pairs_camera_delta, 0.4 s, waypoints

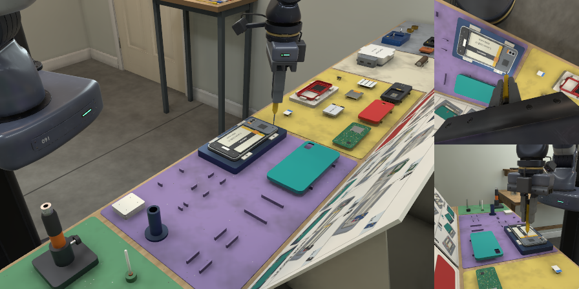R 126 -105 781, 1 84 55, 2 -55 84, 11. Base. Camera 449, -1 -83 -55

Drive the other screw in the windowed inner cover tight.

position x=-1 y=-1 z=+1 rotation rx=-0.4 ry=-40.0 rz=-26.2 grip=-11 | base forward=+0 left=+0 turn_left=+0.0
